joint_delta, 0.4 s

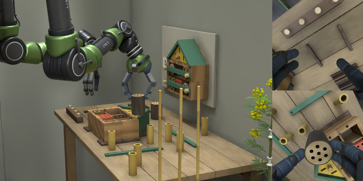R joints -31 0 106 -36 -91 -115, 456 -70 179, -1 1 -100, -76 65 2, 41, tips 0 -29 145, 12 30 147, -12 30 146. L joints 8 -6 104 -23 -64 -143, 471 320 127, 0 0 -100, 74 67 0, 67, tips 0 43 146, 12 -41 147, -12 -41 147. Torso joints 828. Base. Camera -424 -1413 555, 53 82 -22, 84 -55 -1

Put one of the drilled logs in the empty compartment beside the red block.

R348483493475427630485t500514496i500487497m500487497 L500501499500500500501t500500500i500500500m500500500 B500500500
